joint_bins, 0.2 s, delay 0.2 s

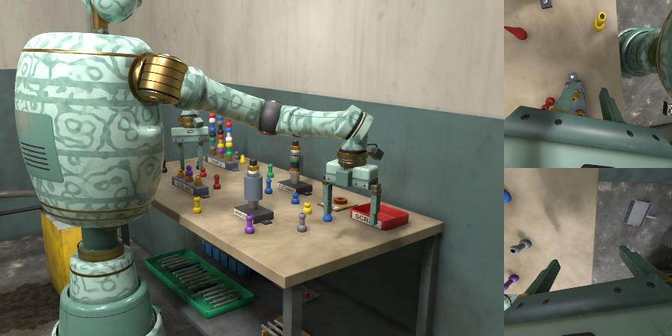R joints 73 15 92 93 73 117 33, 262 -635 942, 0 -1 -100, 0 -100 1, 110. L joints 81 9 -92 110 110 -98 2, 309 -52 956, -11 -13 -98, -79 62 1, 44. Torso joints 368. Base. Camera -742 -1181 1347, 74 62 -25, 64 -77 -1

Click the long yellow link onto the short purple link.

127 128 128 128 129 128 129 255 117 111 126 120 113 137 142 102 129 128 128 128
